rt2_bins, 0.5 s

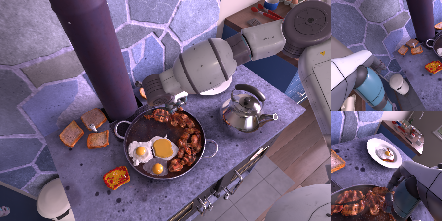R 724 -118 99, -3 5 -100, 19 -98 -5, 0, tips 23 50 132, 28 71 134, 9 56 79. L 515 482 334, 0 0 -100, -100 0 0, 119, tips 21 14 152, 30 -130 154, 6 -130 154. Base. Camera 268 185 839, 52 -28 -80, -56 -82 -7

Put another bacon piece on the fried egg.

0 147 95 134 136 130 200 255 128 128 128 128 128 128 128 128 128 128 128 128 128 128 128 0 128 128 128 128 128 128 128 128 128 128 128 128
